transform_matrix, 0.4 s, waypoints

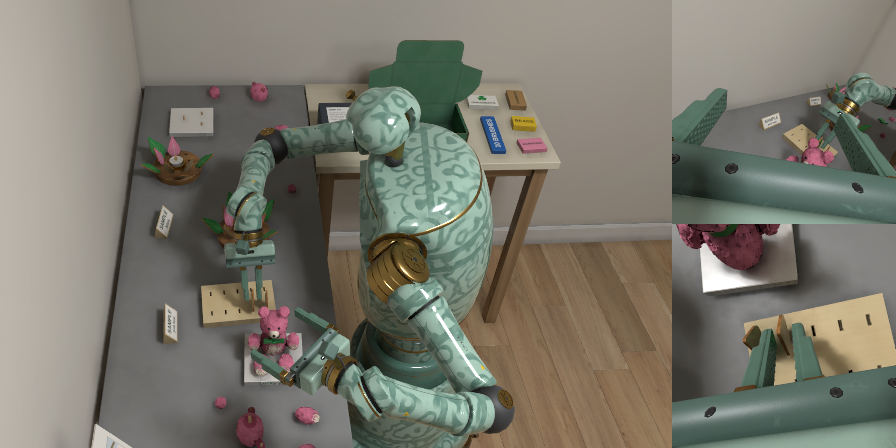R 412 138 66, -11 53 -84, 98 20 -1, 18. L 329 424 291, 80 -59 -8, -59 -81 5, 110. Base. Camera 276 1243 1363, -3 -72 -69, -100 -3 7
right matrix: -0.167 0.979 -0.114 0.412 0.826 0.202 0.526 0.138 0.538 -0.006 -0.843 0.066; gripper: 0.018
left matrix: 0.095 -0.591 0.801 0.329 -0.002 -0.805 -0.593 0.424 0.995 0.055 -0.077 0.291; gripper: 0.110
base: 0.000 0.000 0.000

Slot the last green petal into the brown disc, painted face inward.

right matrix: -0.166 0.980 -0.113 0.412 0.826 0.201 0.526 0.138 0.538 -0.006 -0.843 0.073; gripper: 0.000
